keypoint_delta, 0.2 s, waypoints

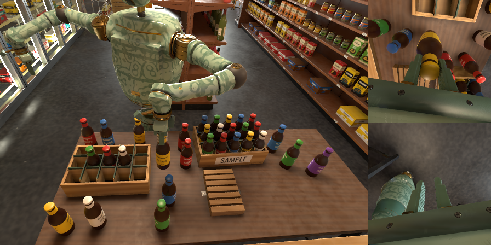R -884 637 1111, 1 100 1, -70 0 71, 20. L -50 590 560, 1 100 0, 4 0 100, 30. Base. Camera 898, 4 66 75, 100 -6 0

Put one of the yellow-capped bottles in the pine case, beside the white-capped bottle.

R500500500 L455471515496500470501499529 B500500500
